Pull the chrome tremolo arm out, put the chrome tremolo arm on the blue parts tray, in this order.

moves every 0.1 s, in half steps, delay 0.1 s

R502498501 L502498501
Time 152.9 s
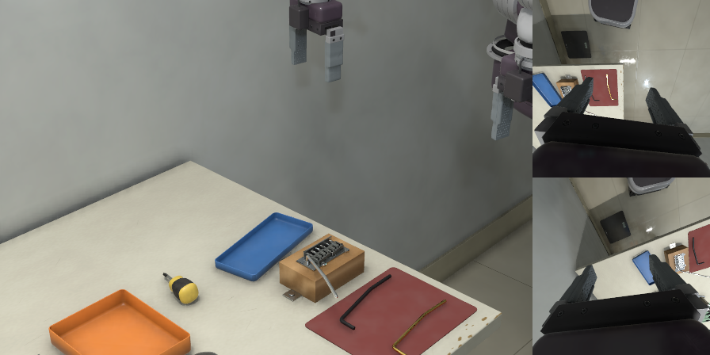C528 R519646624500600500554500416094e578556638 L591643535501600500555500417094e644548558

R501500492500496500500
R500504480497492501492
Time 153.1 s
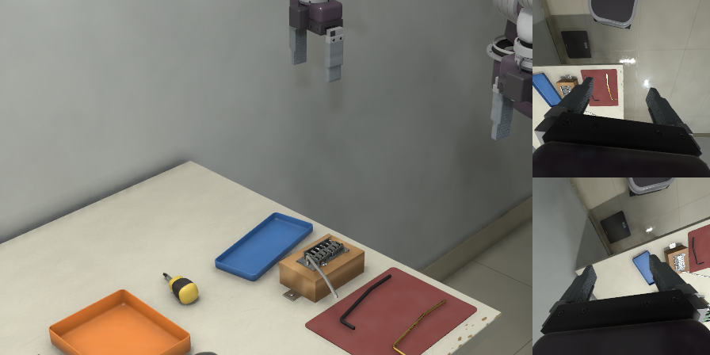C528 R519647623501600500555500417094e578556637 L591643535501600500555500417094e644548558

R498510460497484503500
R498516442495476502493
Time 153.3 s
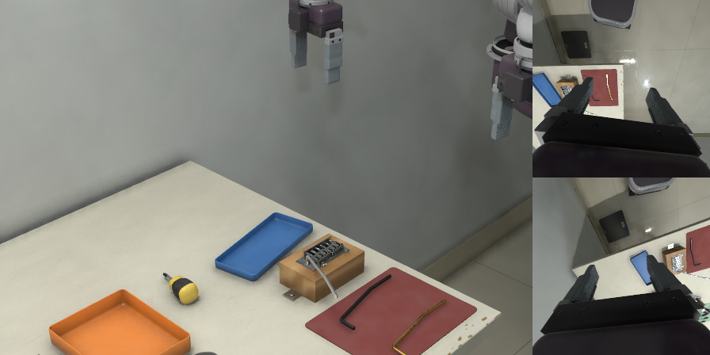C528 R519648619500600499559499419086e577556636 L591643535501600500555500417094e644548558

R498522427492468503500
R496526417492464503493 L503500499
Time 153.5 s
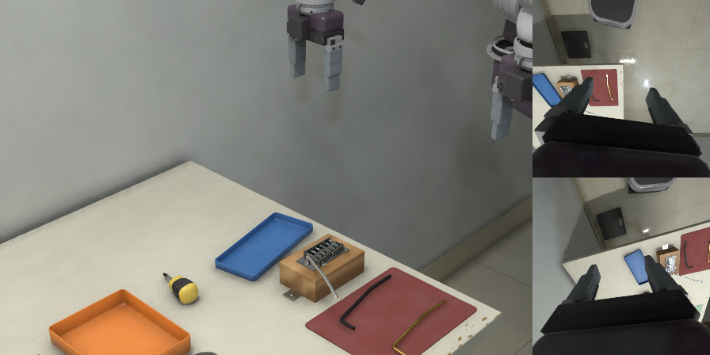C528 R518650612500600497568498426079e575558633 L591643535501600500555500417094e644548558

R495528414491462505500
R496528417491462505493
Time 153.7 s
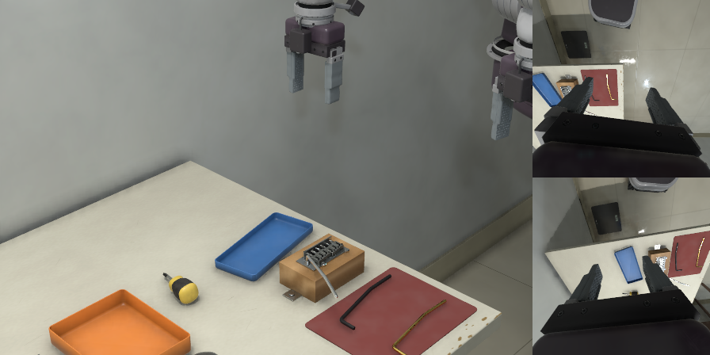C528 R518652605499600495575497434072e574559631 L591643535501600500555500417094e644548558

R497528420489462504500
R498528422490462502493
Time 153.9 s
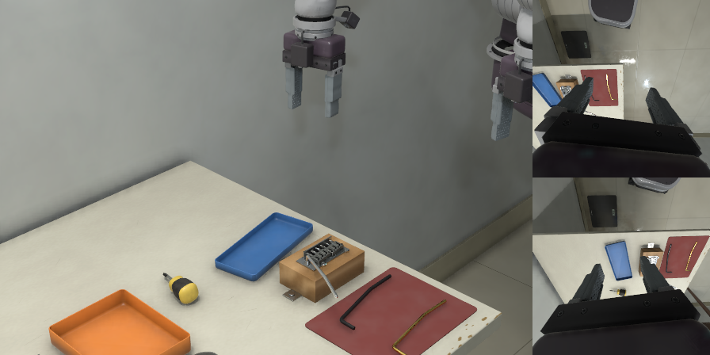C528 R517656595499600491585496447065e571564625 L591643535501600500555500417094e644548558

R497530424490460502500
R496530426489460504493
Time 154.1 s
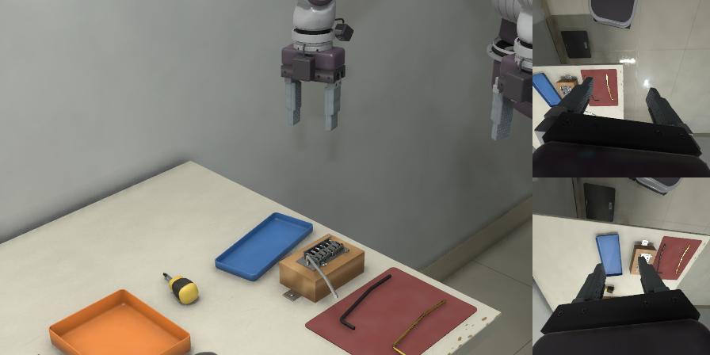C528 R516659587500599488592495460058e569567622 L591643535501600500555500417094e644548558

R497528428489462504500
R497528433491462505495
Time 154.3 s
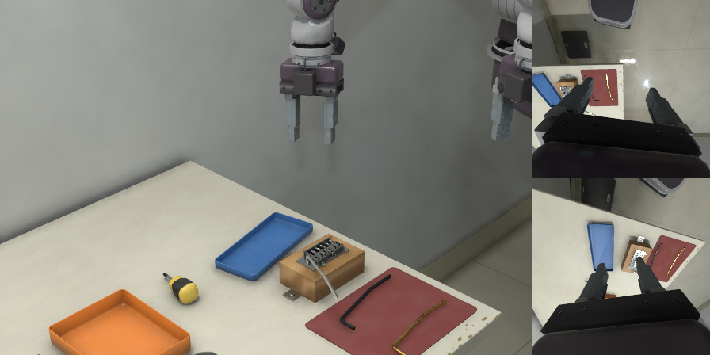C528 R516663579501599485596495473051e567571618 L591643535501600500555500417094e644548558

R497534428491462505500
R498542418489464504495
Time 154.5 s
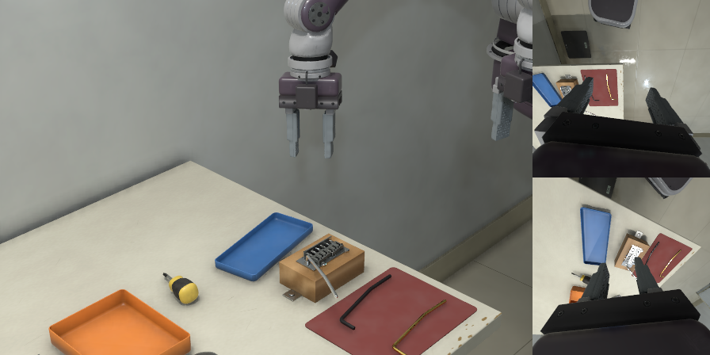C528 R515665574501599483599496484046e566573616 L591643535501600500555500417094e644548558

R496552412489464504500 L502498501
R495560410489464504497
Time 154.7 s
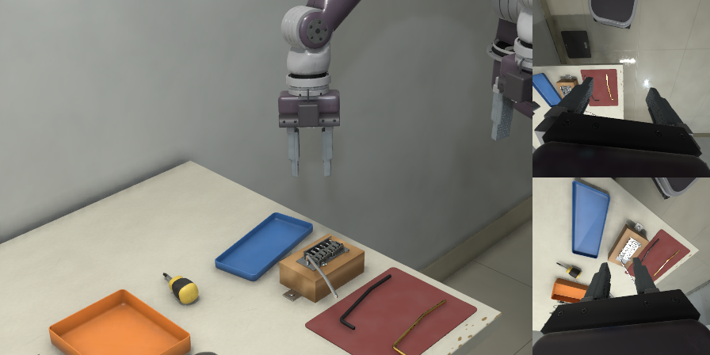C528 R515670565503598480600496496041e564578612 L591643535501600500555500417094e644547558

R497560420491464505500
R499554434491468505500
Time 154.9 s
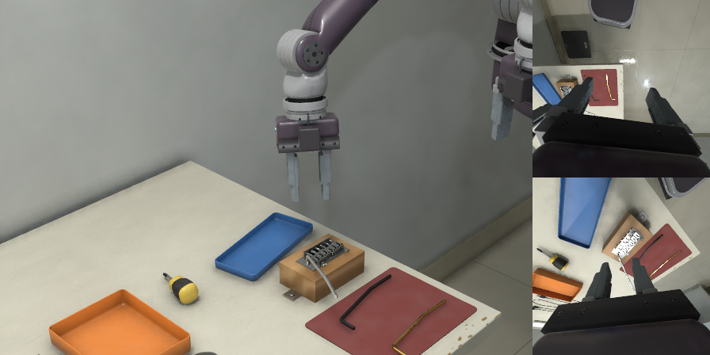C528 R514678554505597478599498513038e560590604 L591643535501600500555500417094e644547558

R501540454492476503500
R500528471495484502500
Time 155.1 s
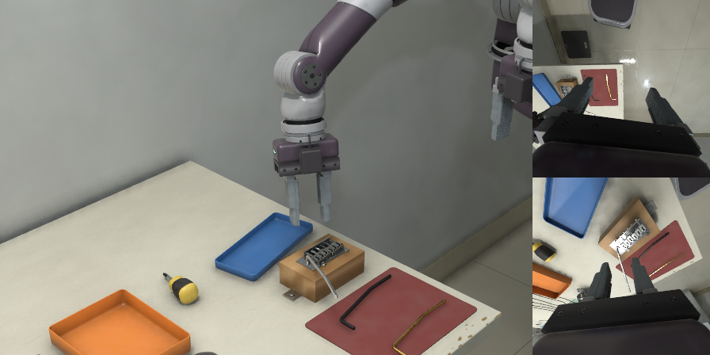C528 R514683549507597476597499522038e559597601 L591643535501600500555500417094e644547558

R500516485497490503500
R501506494497496501497
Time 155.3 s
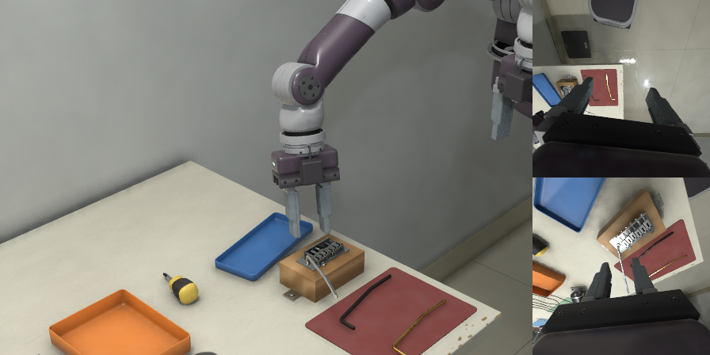C528 R514685547507597476597499526038e559598601 L591643535501600500555500417094e644547558

R500498500497500501497
hold
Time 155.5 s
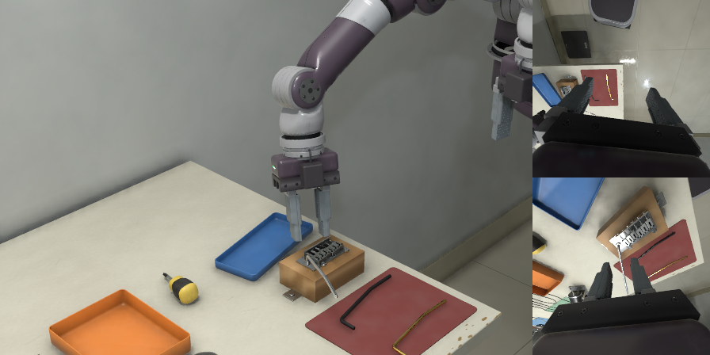C528 R514685547507597475596500526035e559600600 L591643535501600500555500417094e644547558

hold
hold
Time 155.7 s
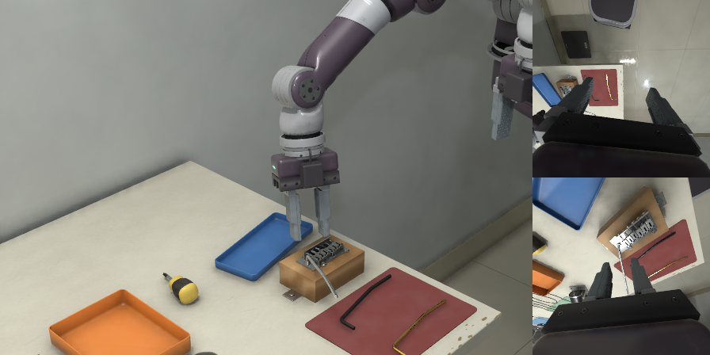C528 R514685547507597475596500526035e559599600 L591643535501600500555500417094e644547558

hold
hold
R504496502
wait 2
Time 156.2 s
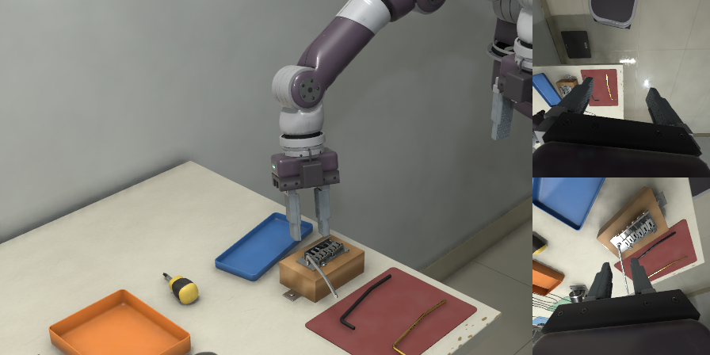C528 R514685547507597475597500526035e559599600 L591643535501600500555500417094e644547558

hold
R501508503500500500495
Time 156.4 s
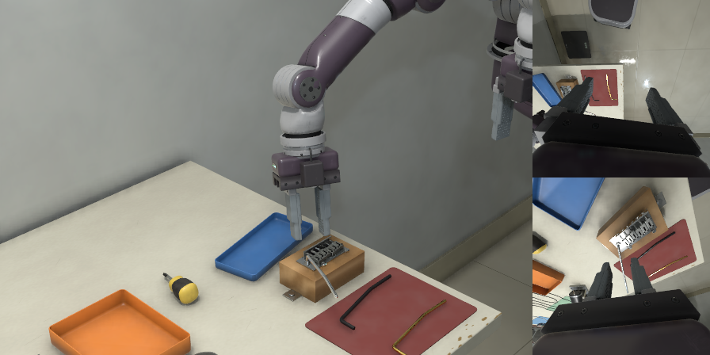C528 R514685547507597475596500526035e559599600 L591643535501600500555500417094e644547558

R499520502500500500485
R499532502
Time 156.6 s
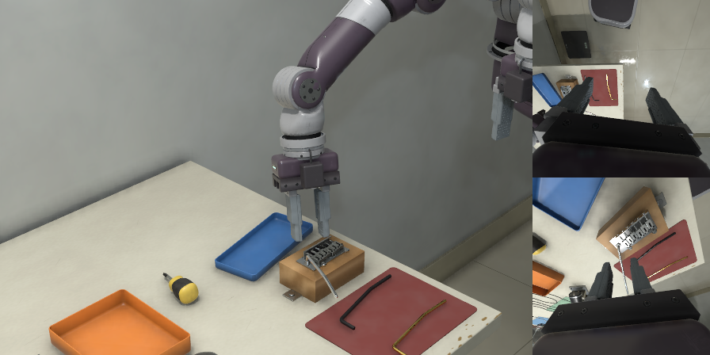C528 R514686547507597475596500526020e559599600 L591643535501600500555500417094e644547558

R499536502500502500500
R501534503
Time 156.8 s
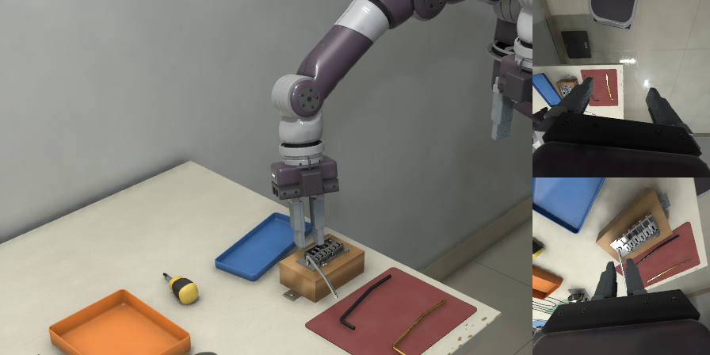C528 R513691547507597475597500526020e558604600 L591643535501600500555500417094e644547558

R501528503
R502520501
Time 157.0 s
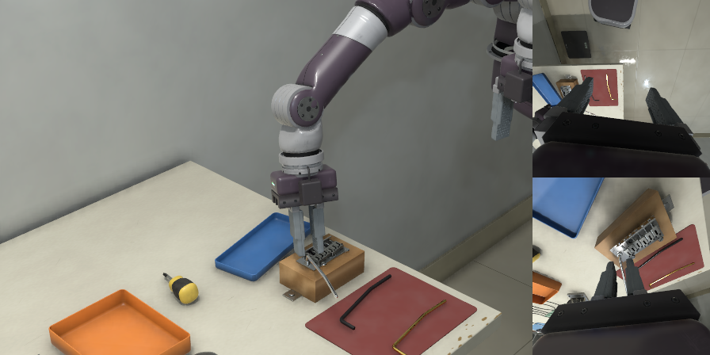C528 R513693547507597475597500525020e558605600 L591643535501600500555500417094e644547558

R502516501500500500497
R502508501500500500497
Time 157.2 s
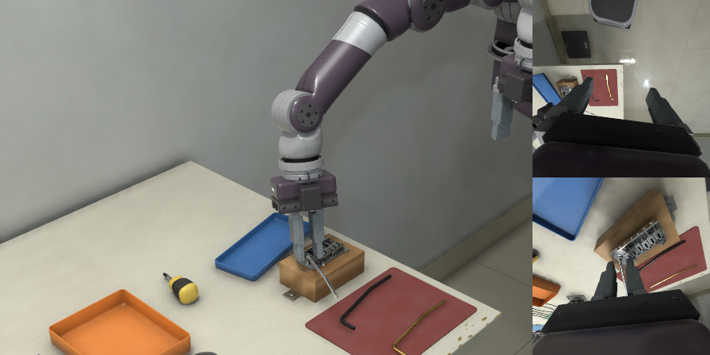C528 R513695547507597475597500525019e557607600 L591643535501600500555500417094e644547558

hold
hold
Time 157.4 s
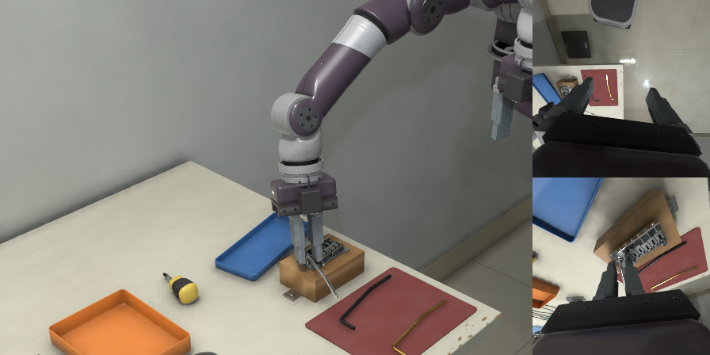C528 R513696547507597475597500525017e557608599 L591643535501600500555500417094e644547558

R504498502500500500483
hold
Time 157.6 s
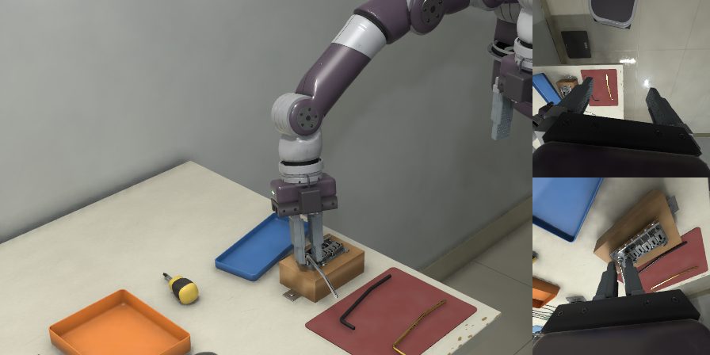C528 R513696547507597475597500525004e557608599 L591643535501600500555500417094e644547558

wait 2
R502498501
R502490501
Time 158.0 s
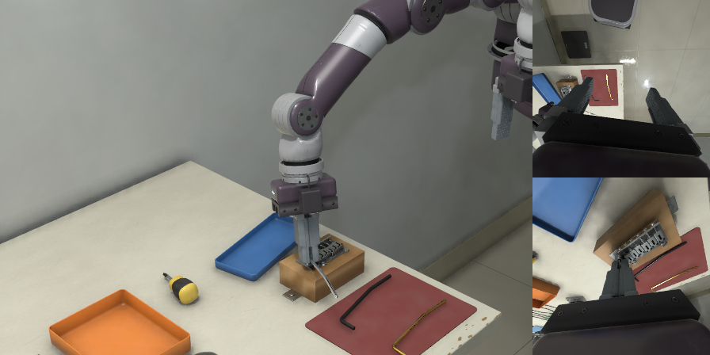C528 R513696547507597475597500525004e557608599 L591643535501600500555500417094e644547558

R502480501
R502470501
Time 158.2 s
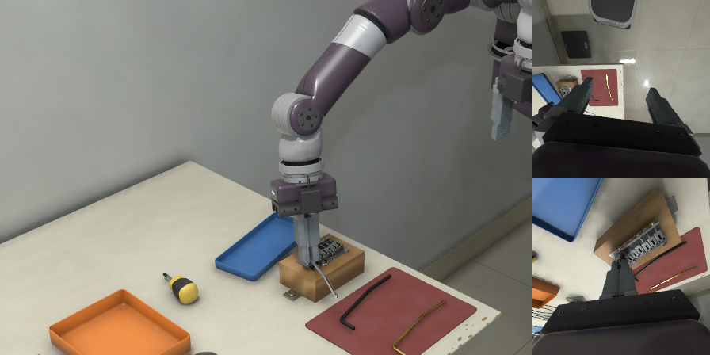C528 R513696547507597475597499525004e557607599 L591643535501600500555500417094e644547558

R502464501
R502460501
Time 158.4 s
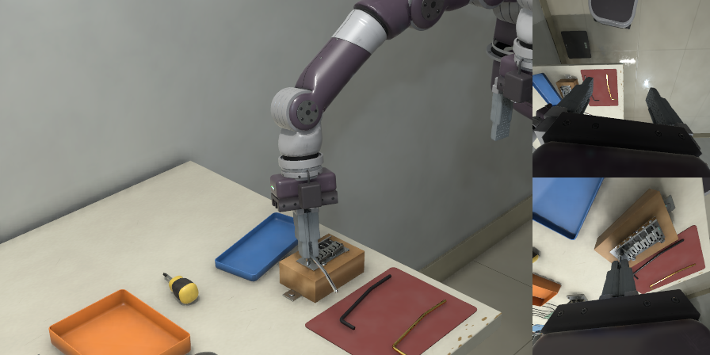C528 R513692547507597475597500525004e558604600 L591643535501600500555500417094e645547558

R502458501
R501462503
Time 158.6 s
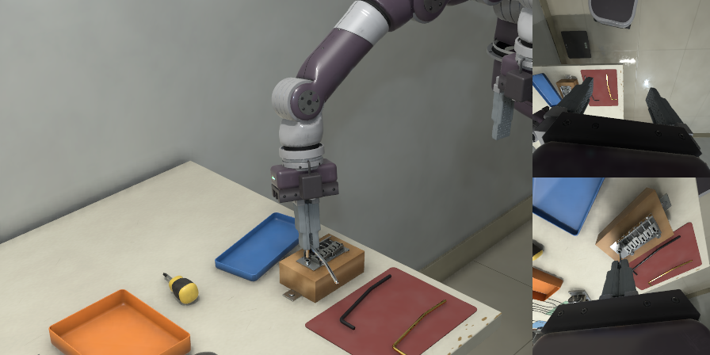C528 R513689547507597475597500525004e558603600 L592643535501600500555500417094e645547558

R501470503
R502482501
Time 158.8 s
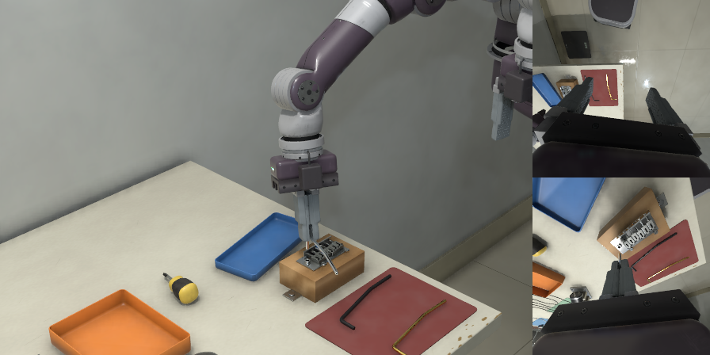C528 R513685547507597475597500525004e558600600 L591643535501600500555500417094e644547558

hold
hold
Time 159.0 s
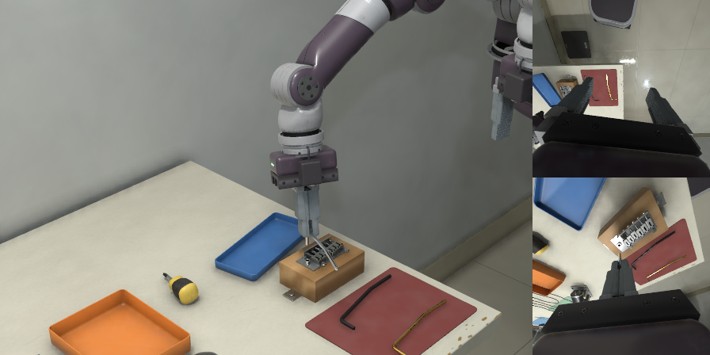C528 R513684547507597475597500525004e559599600 L591643535501600500555500417094e644547558

hold
R500496511503504503500
R498496519505510504500
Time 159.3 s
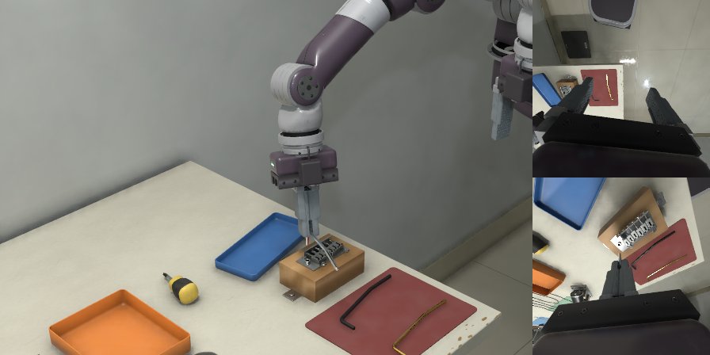C528 R513684548506597476597500524004e559599601 L591643535501600500555500417094e644547558

R496494529507518508500
R495496540511524509500
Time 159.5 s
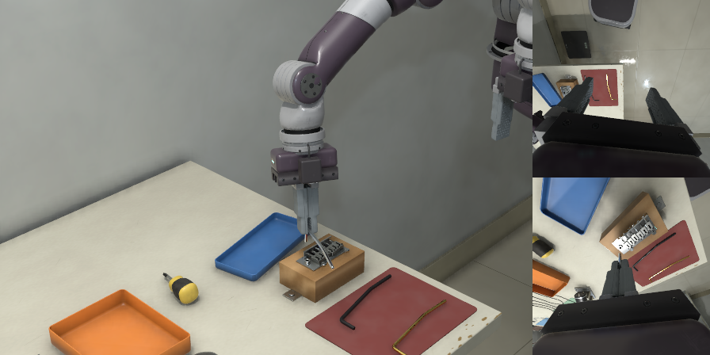C528 R512684550502597478598502519004e560596601 L591643535501600500555500417094e644547558

R493496550514528513500
R491500553516532514500
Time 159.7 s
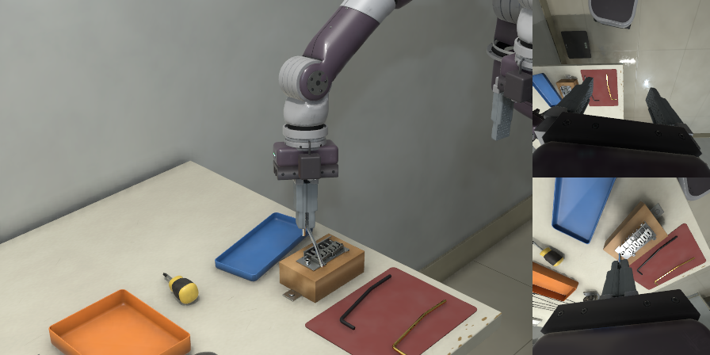C528 R512683555496598482599505509004e561592603 L591643535501600500555500417094e644547558

R490502555516534514500
R490504555516534514500
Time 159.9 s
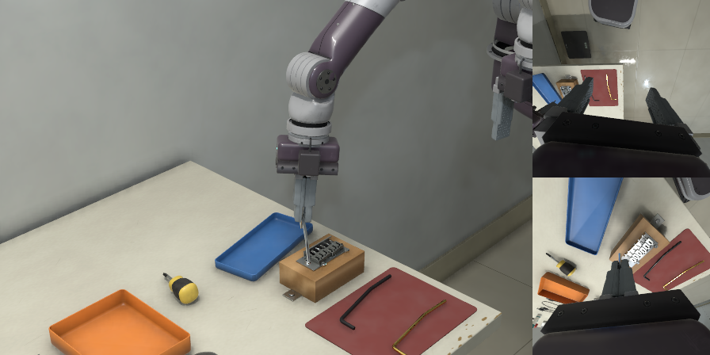C528 R510684561490599488599510497004e562589603 L591643535501600500555500417094e644547558

R491508558516534514500
R491510558518534515500
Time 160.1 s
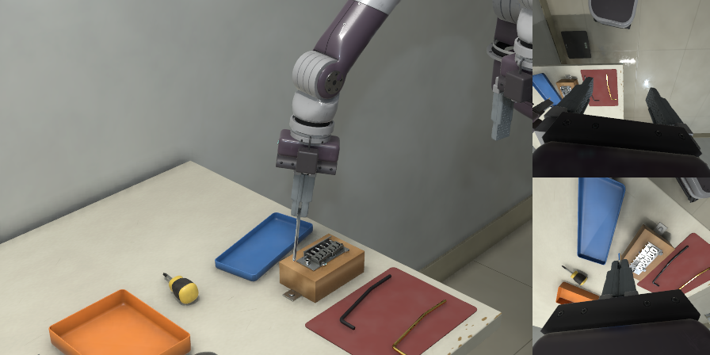C528 R509685566484599495598515486004e563588604 L591643535501600500555500417094e644547558

R491514558518534515500
R492514556515534516500
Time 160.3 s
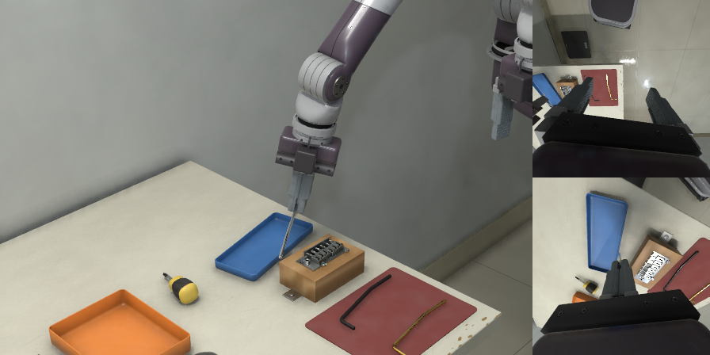C528 R508686572479598503595521475004e564588604 L591643535501600500555500417094e644547558

R493520558516534514500
R494522557516534514500
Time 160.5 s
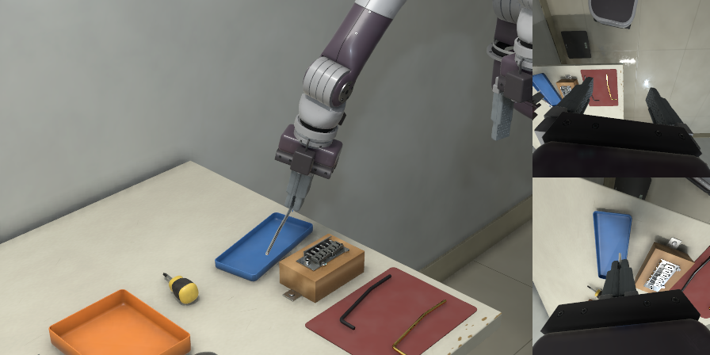C528 R507688578475596511590527465004e564588605 L591643535501600500555500417094e644547558

R492522551516530514500
R495520544514526513500
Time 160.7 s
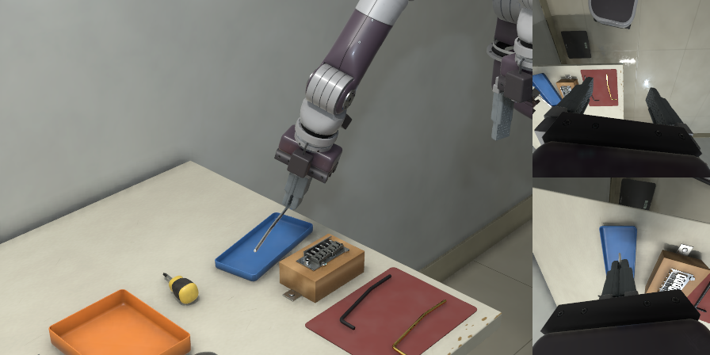C528 R507691583472594519584533457004e564590604 L591643535501600500555500417094e644547558

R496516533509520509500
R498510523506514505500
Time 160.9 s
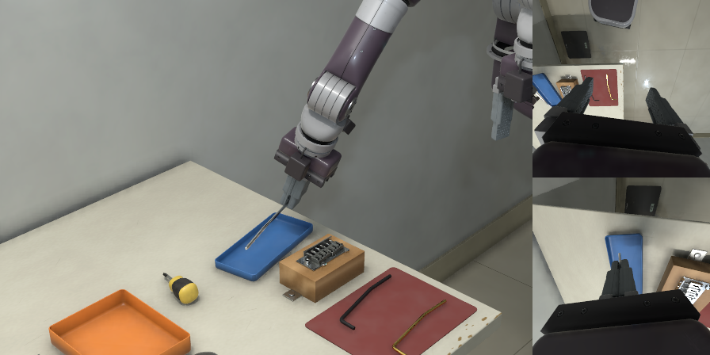C528 R506692586471593523580537453004e563591604 L591643535501600500555500417094e644547558

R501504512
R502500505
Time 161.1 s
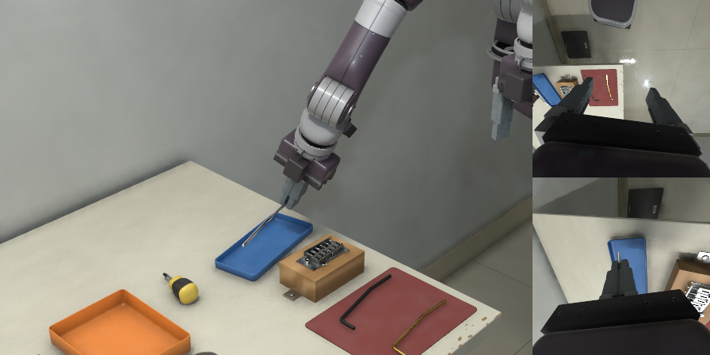C528 R506693588471592526578539451004e563593604 L591643535501600500555500417094e644547558

R502498501
hold
R502500501
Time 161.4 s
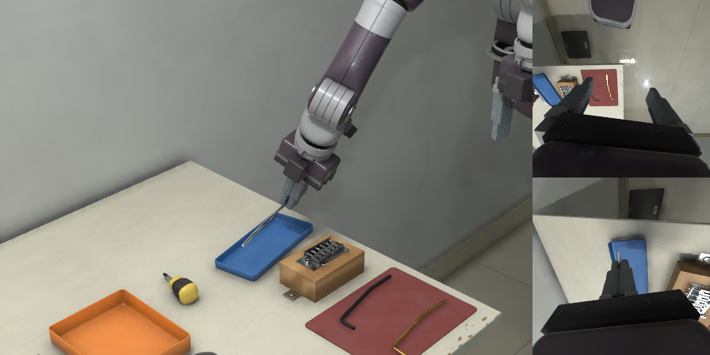C528 R506693588471592526578539451004e563593604 L591643535501600500555500417094e644547558

R502510501497500503500
R503520499
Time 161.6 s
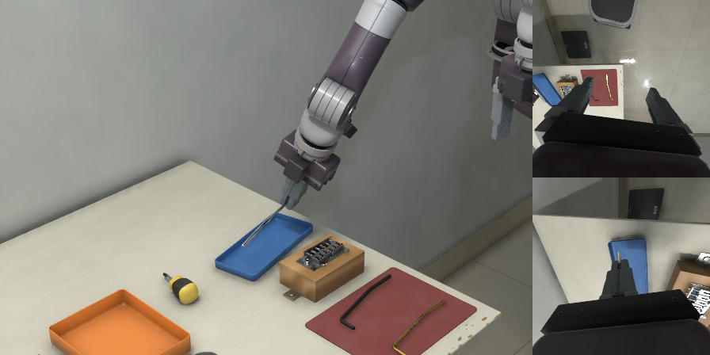C528 R506694588470592526578539451004e563593604 L591643535501600500555500417094e644547558

R503530499494498504500
R502532501494498504500
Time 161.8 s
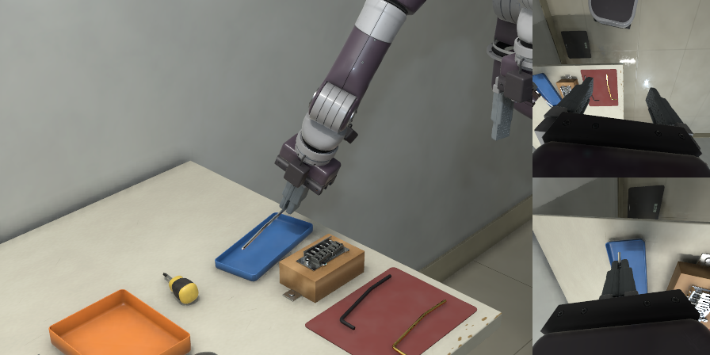C528 R506698588469592524577539450004e563595604 L591643535501600500555500417094e644547558

R504530502
R502522501
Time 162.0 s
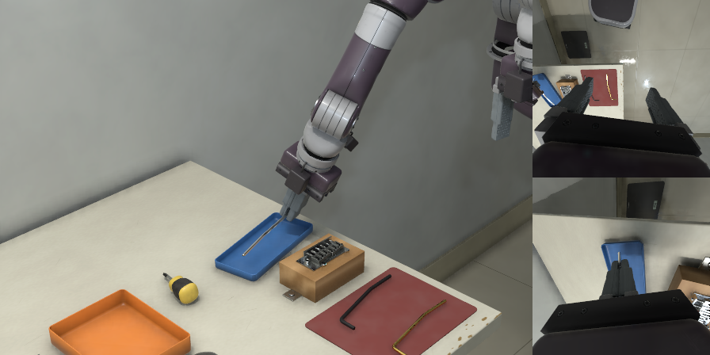C528 R506701588468592523577539450004e562597604 L591643535501600500555500417094e644547558

R502520501499500502500
R502516501
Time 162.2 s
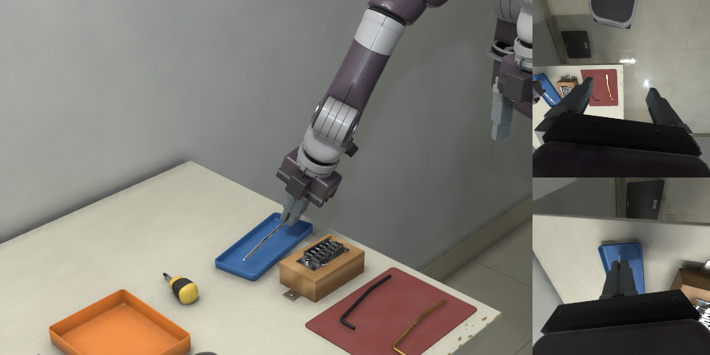C528 R506703588468592523577539449004e562599603 L591643535501600500555500417094e644547558

R502508501
R502500501498500499514
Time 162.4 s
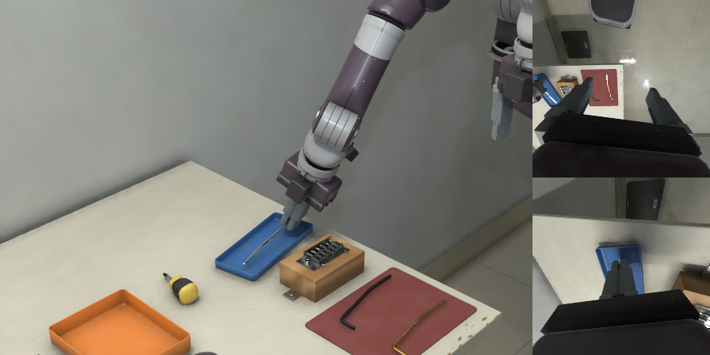C528 R506704588467592523577540450004e562600603 L591643535501600500555500417094e644547558

hold
R502500501500500500500
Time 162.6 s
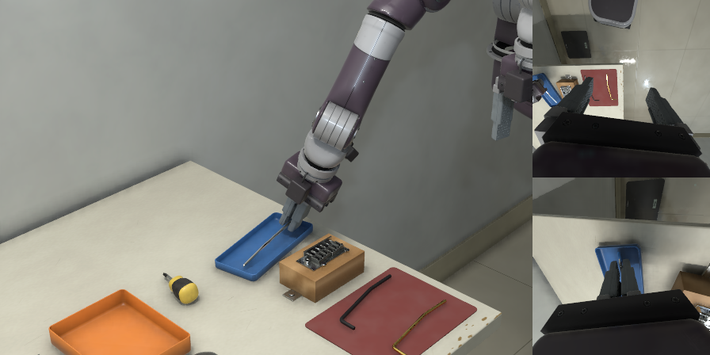C528 R506705588468592522577539449018e562600604 L591643535501600500555500417094e644547558

hold
R503496499
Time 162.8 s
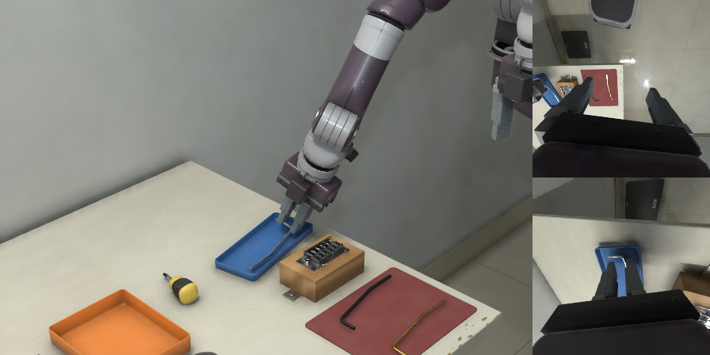C528 R506705588468592522577539449018e562600603 L591643535501600500555500417094e644547558

R505484498
R509472495500500500509
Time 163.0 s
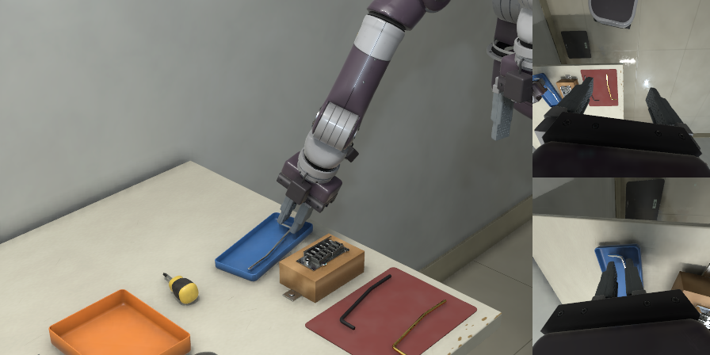C528 R506704588468592522577539449018e562599603 L591643535501600500555500417094e644547558

R511460494
R511450494500500500517
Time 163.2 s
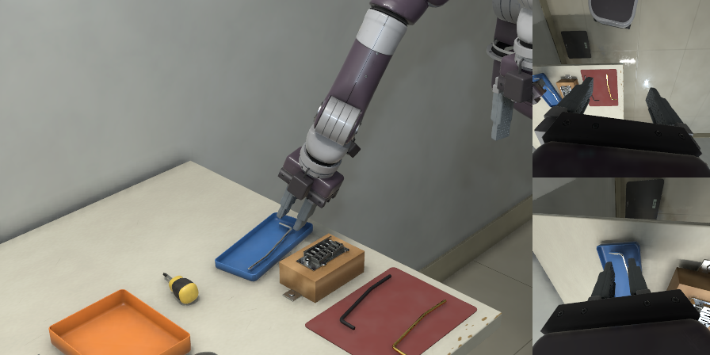C528 R507700587468592522577539450027e563596603 L591643535501600500555500417094e644547558

R508434497
R507422499500500500512
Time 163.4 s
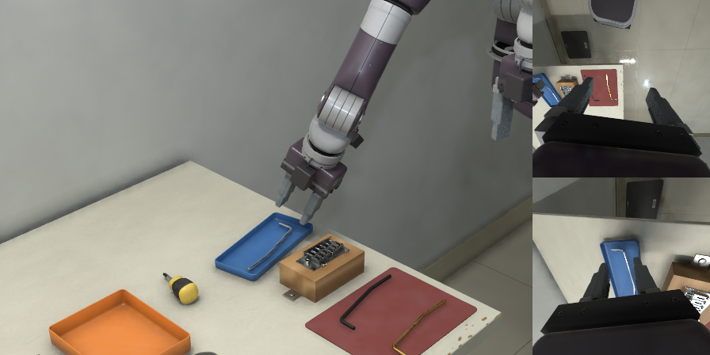C528 R508694587467592522577539449043e565591604 L591643535501600500555500417094e644547558

R505422498
R504432500500500500505
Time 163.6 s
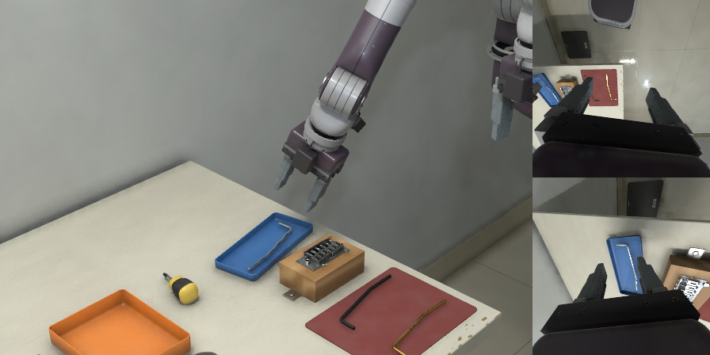C528 R509685586467592522577539449055e567585606 L591643535501600500555500417094e644547558

R504448500
R502466501
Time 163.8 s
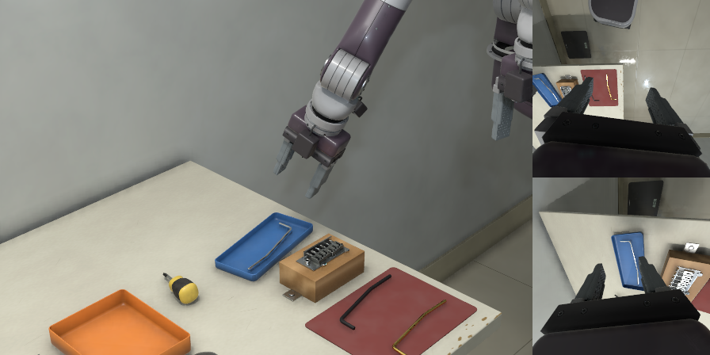C528 R509680586467592522577539449060e569581607 L591643535501600500555500417094e644548558

R502482501
hold
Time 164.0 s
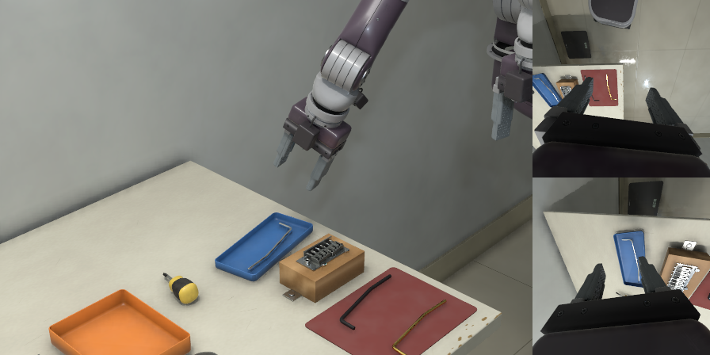C528 R509678586467592522577539450060e569581607 L591643535501600500555500417094e644548558

hold
hold
